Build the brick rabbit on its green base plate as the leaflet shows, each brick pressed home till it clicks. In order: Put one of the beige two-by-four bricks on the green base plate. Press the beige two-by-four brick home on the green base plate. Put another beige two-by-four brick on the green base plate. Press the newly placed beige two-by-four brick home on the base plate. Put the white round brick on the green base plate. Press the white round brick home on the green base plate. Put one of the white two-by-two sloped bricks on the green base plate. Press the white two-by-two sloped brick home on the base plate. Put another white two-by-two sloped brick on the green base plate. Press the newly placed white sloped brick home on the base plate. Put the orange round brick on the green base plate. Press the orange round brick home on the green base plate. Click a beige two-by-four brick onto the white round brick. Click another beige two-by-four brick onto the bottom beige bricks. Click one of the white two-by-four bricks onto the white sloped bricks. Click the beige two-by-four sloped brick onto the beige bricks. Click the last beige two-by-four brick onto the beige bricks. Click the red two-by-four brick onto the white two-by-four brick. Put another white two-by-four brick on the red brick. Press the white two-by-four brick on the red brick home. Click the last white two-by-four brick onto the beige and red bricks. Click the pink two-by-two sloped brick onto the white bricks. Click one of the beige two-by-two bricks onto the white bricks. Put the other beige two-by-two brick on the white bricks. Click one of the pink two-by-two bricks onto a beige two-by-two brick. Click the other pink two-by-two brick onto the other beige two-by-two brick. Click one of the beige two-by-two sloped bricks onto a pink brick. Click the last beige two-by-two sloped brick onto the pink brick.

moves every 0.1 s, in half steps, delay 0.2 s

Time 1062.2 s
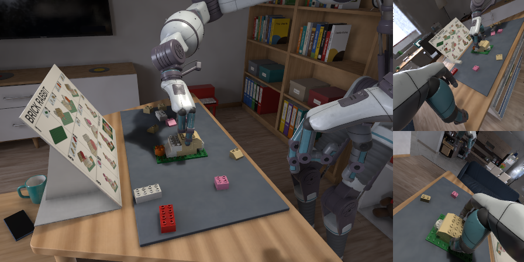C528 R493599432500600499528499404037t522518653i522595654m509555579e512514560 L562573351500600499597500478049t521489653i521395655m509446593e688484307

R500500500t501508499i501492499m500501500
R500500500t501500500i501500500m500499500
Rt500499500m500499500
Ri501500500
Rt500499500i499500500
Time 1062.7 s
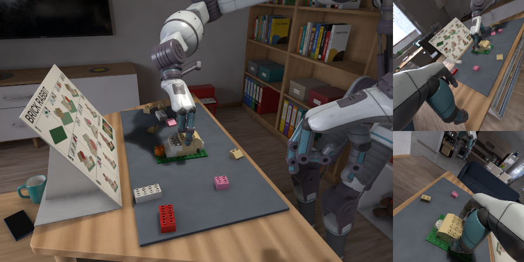C528 R493599432500600499528499404040t522516653i522597654m509555579e512514561 L561573351500600499597500478049t521489653i521395655m509446593e688483307

Rt500498500i499502500
Rt500494500i499507500m500500504
Ri500509500m500500507
Rt499497500i500505500m500498509
Rt499500500m500500509
hold
Rm500501504
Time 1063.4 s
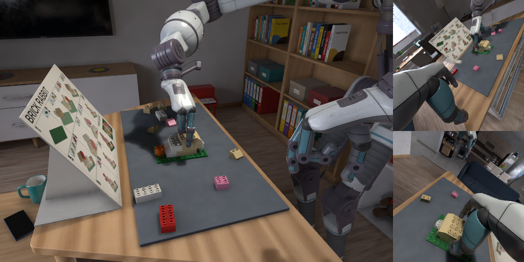C528 R493599432500600499528499404049t522510653i521605654m509553587e512514561 L561573351500600499597500478049t521489653i521395655m509446593e688483307

hold
hold
R500484500 L486506501500506500500i500499500
R500468504e496478507 L467512502500514500500
R499458518500504500500 L447520505502522501500
R499460538500510500500 L431526505502530501500e432558490
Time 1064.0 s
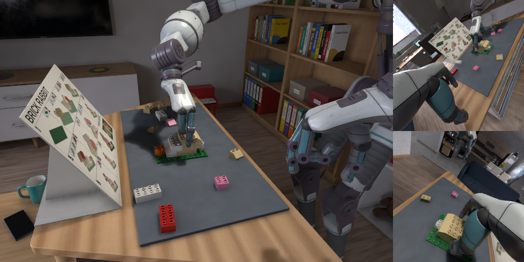C528 R493598432500600499528499404049t521511653i521605654m509554592e512514561 L560573351500600499597500476049t521489653i521395655m509446593e688484307

R501468569500518500500 L415532508500536500500
R501474592500524500500 L401532509500542500500
R503482607501528498500e545468605 L396536511500546500500
R502482608501528498500e552466604 L392536509499548502500
R501480610500530500500e558466601 L392538509499548502500
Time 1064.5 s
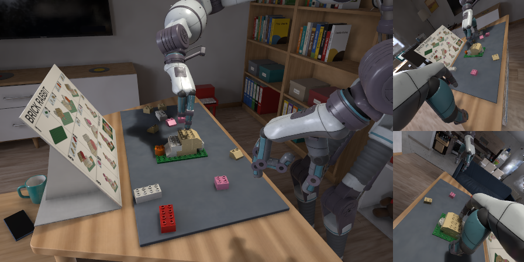C528 R494589447500600499514499401049t521511653i521605654m509554592e518505580 L540581353500600501585501447049t521489653i521394655m509446593e663505305

R503480609500530500500 L392540509500546500500
R503482609501528498500 L394540510500546500500
R502482611501528498500 L394538510497548501500
R502482611501528498500 L395536508497546501500e359540552
R503480609500530500500 L399536508497544501500e361530558
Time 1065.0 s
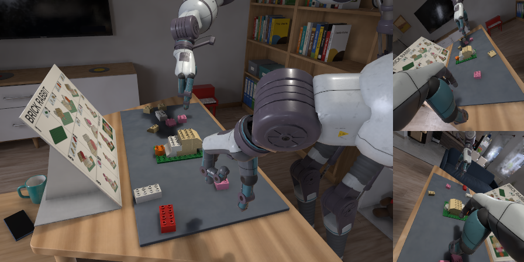C528 R494584472499600499491499400049t521511653i521605654m509554592e532498601 L515589355500600502560502420049t521489653i521394655m509446593e636519311

R502478608502530501500 L412534506497538501500e376520559
R503480609503528499500 L428534506497532501500
R503480609501528498500 L448526503497522501500
R505482610501528498500 L465524501497516501500
R504482608500528500500 L482516499
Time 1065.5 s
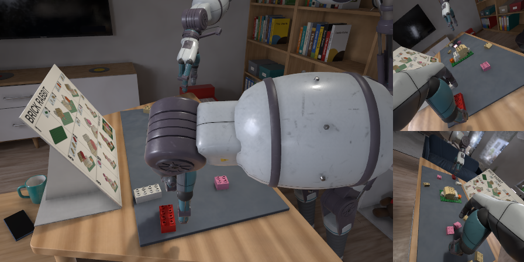C528 R495578503500600500464499407049t521511653i521605654m509554592e557489624 L490599357500600502525502403049t521489653i521394655m509446593e600528328

R504480600500528500500
R502484588502524501500
R502486574503520499500 L503500499500500500500
R501490556501514498500
R500494541501510498500
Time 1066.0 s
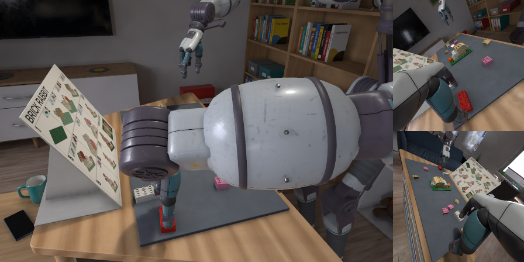C528 R496574526499600499444499417049t521511653i521605654m509554592e575483633 L487601358499600501520501402049t521489653i521394655m509446593e596529330

R499498522
hold
R500498500500502500500
hold
hold
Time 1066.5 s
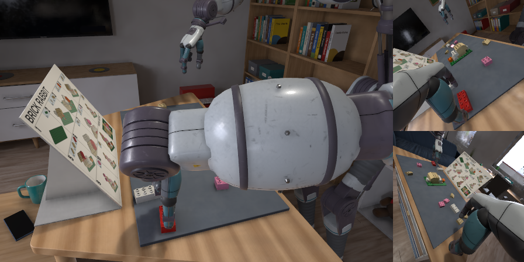C528 R496573535500600500438500422049t521511653i521605654m509554592e582480636 L487601358500600501520501402049t521489653i521394655m509446593e597529330

hold
L497512501
L496526503
L498536503
L500534500
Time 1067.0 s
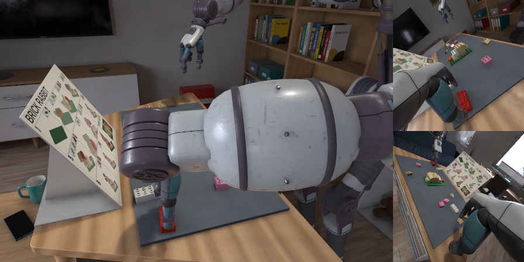C528 R497573535500600500437500422049t521511653i521605654m509554592e582480636 L486604358500600502520502402049t521489653i521394655m509446593e596530331

L501526498
L500518500
L500508500
hold
hold
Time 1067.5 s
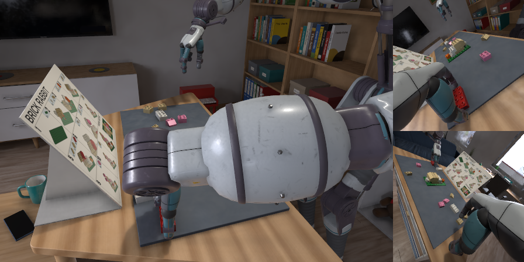C528 R496573535500600500437500422049t521511653i521605654m509554592e582480636 L486609358500600502520502402049t521489653i521394655m509446593e595532333

Lt500498500i500502500
Lt500495500i500505500
hold
Lt500495500i500505500
Lt500496500i500505500
Lt500496500i500505500
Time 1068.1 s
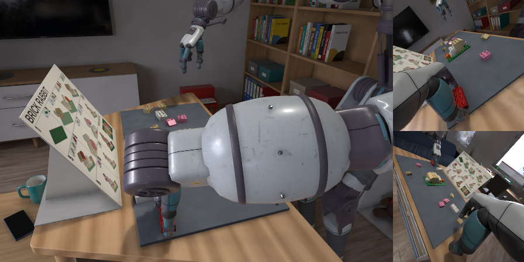C528 R496573535500600500437500422049t521511653i521605654m509554592e582480636 L486609358500600501520501402042t521485653i521399655m509446593e595532333

Lt500501500i500501500
Lt501490499i502510499m500500499
Lt502478497i503521497m500501496
Lt502469494i504530494
Lm500500496
Lt502468493i504531493m500500496
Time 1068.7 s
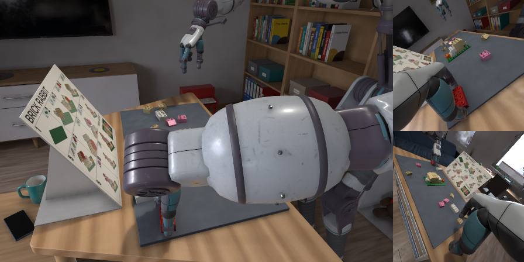C528 R496573535500600500437500422049t521511653i521605654m509554592e582480636 L486609358500600501520501402037t521482653i522403654m509446591e595532333

Lm500500496
Lt503469494m500500496
hold
Lm500500496
L499492502
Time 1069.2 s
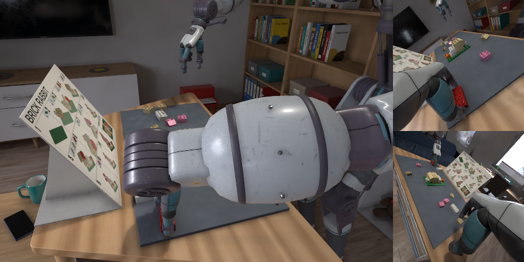C528 R496573535500600500437500422049t521511653i521605654m509554592e582480636 L486609358500600501520501402036t521481653i521404654m509446584e595532333

L501476503
L500464516500498500500m500499498e505482487
L499462538e505484487
L498464565500498500500e501490494
R500502500 L497470588500498500500m500499499e498498499
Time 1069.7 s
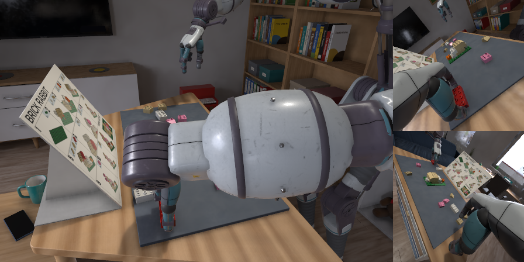C528 R496573535500600500437500422049t521511653i521605654m509554592e582480636 L486604360500600501521501402036t521481653i521404654m509446580e596530331

L495470600500496500500
L497476608
L497476608503496499500
L497476608e482502513
L497480608502496501500e478500515
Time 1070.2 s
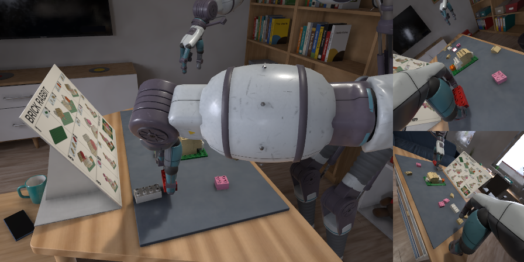C528 R496573535500600500437500422049t521511653i521605654m509554592e582480636 L486598380500600500523500403037t521481653i521404654m509444579e595530332

L496478610
L497478608
L498480606500498500500
L497482597500496500500e470502525
L497488583502496501500e472500521
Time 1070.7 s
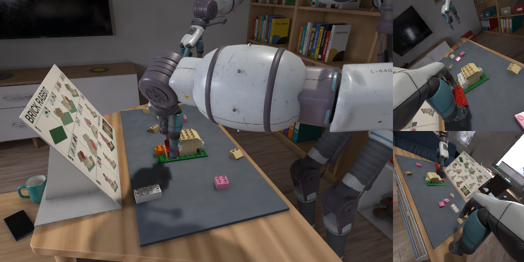C528 R496573535500600500437500422049t521511653i521605654m509554592e582480636 L485592411500600501525501403037t521481653i521404654m509444579e588531338

L496496564
L498504549
L500506530
hold
L501500503
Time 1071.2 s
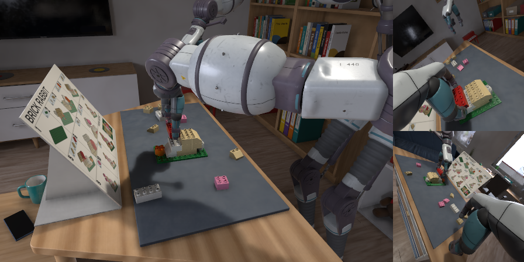C528 R496573535500600500437500422049t521511653i521605654m509554592e582480636 L484590428500600501527501404037t521481653i521404654m509444579e583532343

hold
hold
L500514500
L501528498
L503534499
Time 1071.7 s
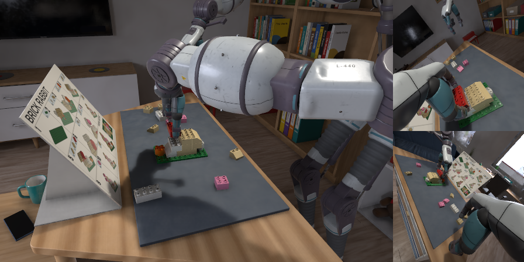C528 R496573535500600500437500422049t521511653i521605654m509554592e582480636 L484591429499600502527502404037t521481653i521404654m509444579e583532343

L501526498
L503516499
L504508497
L504504497
L504502500
